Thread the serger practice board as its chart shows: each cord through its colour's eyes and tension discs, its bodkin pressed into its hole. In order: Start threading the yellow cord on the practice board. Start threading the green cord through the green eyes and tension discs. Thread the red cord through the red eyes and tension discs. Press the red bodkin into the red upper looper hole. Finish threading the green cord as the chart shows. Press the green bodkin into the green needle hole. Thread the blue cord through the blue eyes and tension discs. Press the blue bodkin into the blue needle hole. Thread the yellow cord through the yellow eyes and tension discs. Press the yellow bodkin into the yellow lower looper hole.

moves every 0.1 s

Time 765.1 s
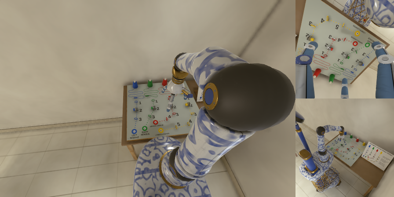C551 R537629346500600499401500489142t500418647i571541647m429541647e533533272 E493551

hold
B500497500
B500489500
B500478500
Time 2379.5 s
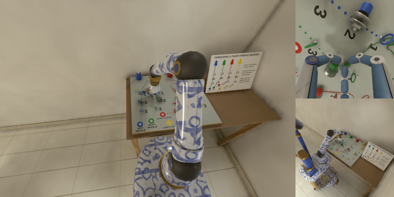C551 R512663378500600500491500600021t500481633i516509633m484509633e532551316 E494551

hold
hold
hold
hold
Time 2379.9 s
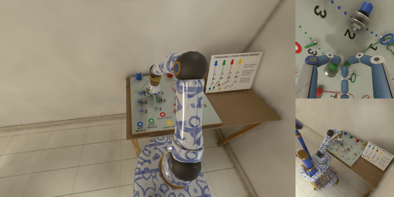C551 R512663378500600500491500600021t500481633i516509633m484509633e532551316 E494551

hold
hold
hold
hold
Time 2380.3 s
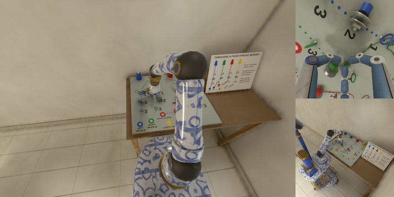C551 R512663378500600500491500600021t500481633i516509633m484509633e532551316 E494551

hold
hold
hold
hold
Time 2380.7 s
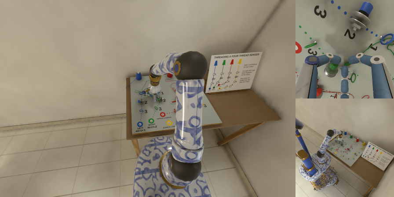C551 R512663378500600500491500600021t500481633i516509633m484509633e532551316 E494551

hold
R502493500
R506487499
R513484498
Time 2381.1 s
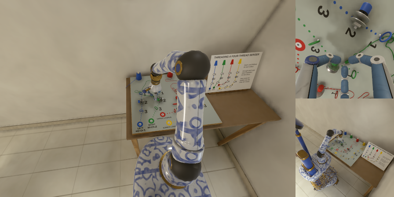C551 R514660378500600500491500600021t500481633i516509633m484509633e532550315 E494551

R520484499
R529486498
R535489497
R538492497
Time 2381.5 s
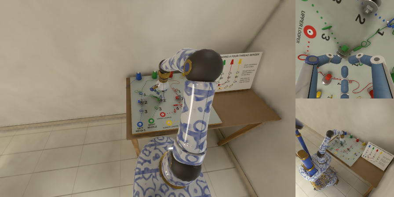C551 R527654377499600500491500600021t500481633i516509633m484509633e537547310 E494551

R539494497
R540497496e517497494
R539498496e517498495
R534499497e513500496
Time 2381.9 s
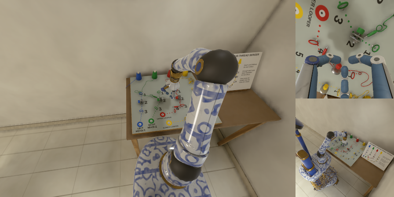C551 R544653375499600500491500600021t500481633i516509633m484509633e544546307 E494551

R529500498
R523500498
R517500498
R509500499
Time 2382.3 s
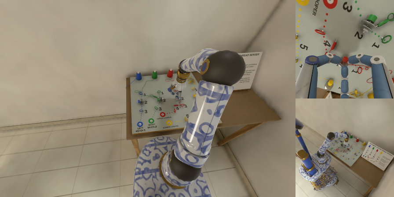C551 R553653374499600500491500600021t500481633i516509633m484509633e548546306 E494551

hold
hold
hold
hold
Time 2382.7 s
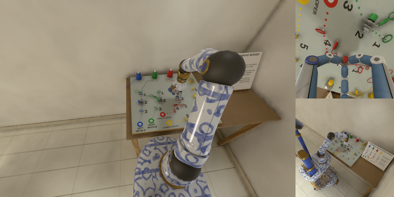C551 R553653374500600500491500600021t500481633i516509633m484509633e548546306 E494551

hold
hold
R501514494500507500500t500498500i502501500m498501500
R502529488500515500500
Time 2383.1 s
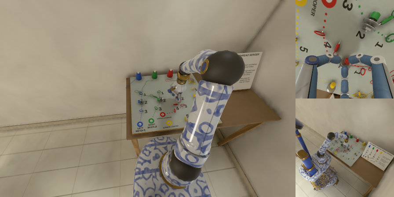C551 R553657372500600500498500600023t500481633i517509633m483510633e548546307 E494551

R503534486500517500500
R502531487500516500500i501501500
R502518492500510499500
R500505497
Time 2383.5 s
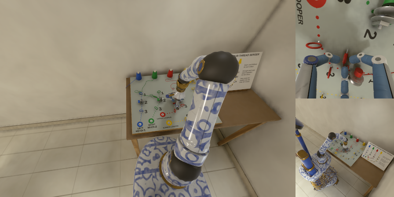C551 R554668368500600500517500599026t500479633i518510633m482510633e548548310 E494551

hold
R500500500
hold
hold
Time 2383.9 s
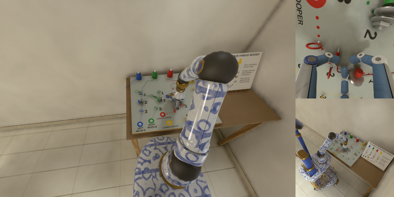C551 R554668368500600500517500599026t500479633i518511633m482510633e548548310 E494551

hold
hold
hold
R499499498502495500500
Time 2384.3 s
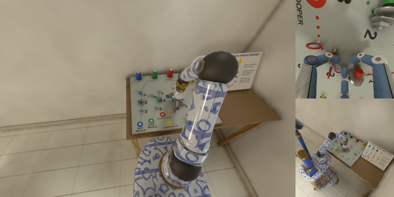C551 R554668368500600500516500599026t500479633i518511633m482510633e548548310 E494551

R498499497504491499500
R498500496505489499500
R499500497505488499500
R499499497504488498500
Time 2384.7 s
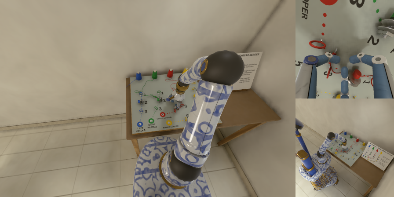C551 R553668366501600507498493600026t500479633i518511633m482510633e548546307 E494551

R498500496504490498500
R499505497503494499500
R500510499
R500508500
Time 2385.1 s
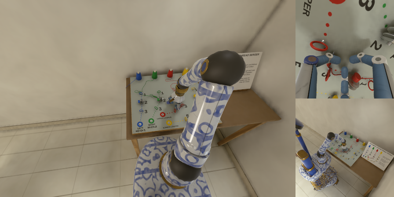C551 R553670366502599510491490599024t500481631i518511633m482510633e548546306 E494551

Rt500498501
Rt500497502
Rt500496503
hold
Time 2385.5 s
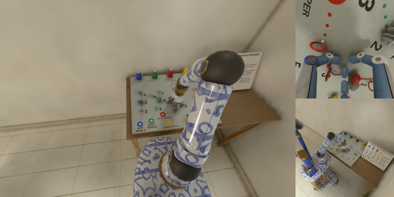C551 R553670366502599510491490599025t500481631i518511633m482510633e548546307 E494551

R501503500t500495504
hold
Rt500495504
Rt500495504
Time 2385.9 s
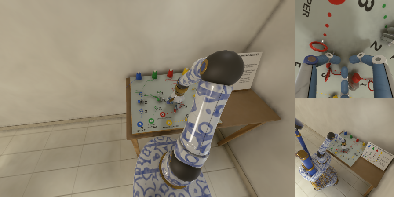C551 R552670366502599510491490599025t500480631i518511633m482510633e548546307 E494551

Rt500495504
Rt500494504
hold
Rt500494504
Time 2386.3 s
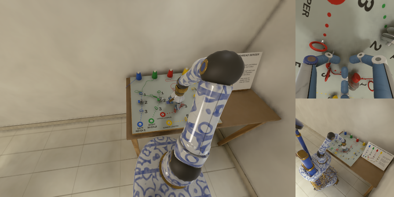C551 R552670366502599510491490599026t500480632i518511633m482510633e548546307 E494551

hold
hold
Rt500495504
hold
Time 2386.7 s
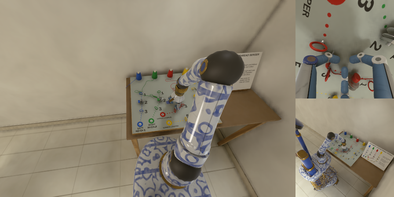C551 R552669366502599510491490599026t500479632i518511633m482510633e548546307 E494551

hold
R502503500t500495504
hold
R502502500
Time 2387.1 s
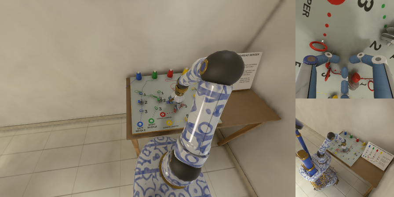C551 R552669366502599510491490599027t500478633i518511633m482510633e548546307 E494551

hold
hold
R501502500t500497503
R501501500
